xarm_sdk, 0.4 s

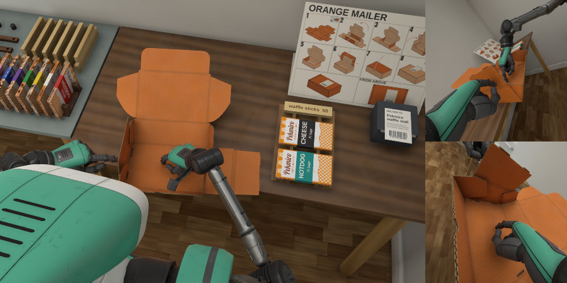R 465 -40 771, -1 0 -100, 58 81 0, 0, tips 33 78 95, 29 110 121, 6 41 64, -10 37 58, -22 37 55. L 399 182 838, 23 -27 -93, -59 72 -35, 0, tips 33 -78 94, 30 -113 120, 5 -40 64, -10 -38 59, -22 -37 54. Base. Camera -77 -252 1890, 51 11 -85, 20 -98 -1
right.set_servo_cartesian([464.7, -39.9, 770.7, -179.9, -0.5, 144.2])
right.set_gripper_position(0)
right.move_thumb(32.7, 77.5, 94.6)
right.move_index(28.8, 109.5, 121.4)
right.move_middle(5.7, 40.7, 63.7)
right.move_ring(-9.8, 37.3, 58.2)
right.move_little(-22.3, 37.3, 54.5)
left.set_servo_cartesian([399.0, 181.8, 838.2, -159.2, 0.5, -140.6])
left.set_gripper_position(0)
left.move_thumb(32.8, -77.9, 94.4)
left.move_index(29.6, -112.9, 120.5)
left.move_middle(5.4, -40.3, 63.9)
left.move_ring(-9.8, -37.6, 58.6)
left.move_little(-22.0, -37.3, 54.1)
base.move(0.0, 0.0, 0.0)

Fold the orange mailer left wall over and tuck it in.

right.set_servo_cartesian([463.5, -41.9, 763.1, -177.7, -0.3, 144.1])
right.move_thumb(33.1, 78.2, 94.9)
right.move_index(26.8, 102.2, 123.7)
right.move_middle(5.7, 40.7, 63.6)
right.move_ring(-9.9, 37.3, 58.1)
right.move_little(-21.9, 37.1, 54.3)
left.set_servo_cartesian([392.8, 241.1, 813.5, -153.8, 0.4, -148.5])
left.move_thumb(33.1, -78.7, 94.9)
left.move_index(29.7, -112.8, 120.4)
left.move_middle(5.4, -40.3, 63.8)
left.move_little(-21.8, -37.3, 54.0)
base.move(0.1, 0.0, 0.0)
